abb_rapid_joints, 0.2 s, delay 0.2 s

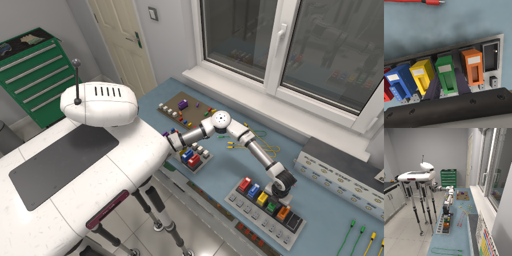R joints 21 102 104 85 76 77 -103, 509 -509 72, 0 0 -100, -1 -100 0, 29. Torso joints 592. Base. Camera 6 -587 1127, 43 51 -75, 67 -73 -10
MoveAbsJ [21.0,102.0,104.4,85.4,76.2,77.0,-102.6], vmax, fine, tool0;
g_MoveTo 29.4;
Set_torso [592.1];
Set_base [0.0,0.0,0.0];

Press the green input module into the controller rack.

MoveAbsJ [21.3,100.6,105.7,85.2,77.3,75.8,-102.7], vmax, fine, tool0;
g_MoveTo 0.2;
Set_base [0.0,0.1,0.0];
